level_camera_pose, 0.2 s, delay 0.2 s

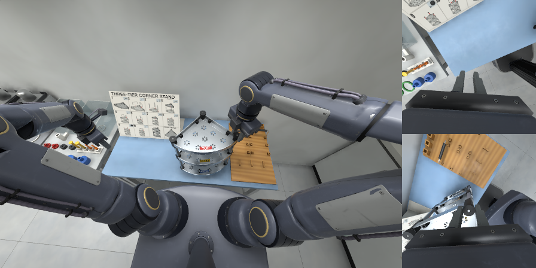R 145 448 291, 0 100 0, 48 0 -88, 29. L -446 554 305, 0 100 0, 82 0 -57, 20. Base. Camera 785, 0 83 55, 100 0 0
R536612323500600500548500412029 L388638326500600500582500443020 B500500500

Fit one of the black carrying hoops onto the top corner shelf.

R536612323500600500547500412038
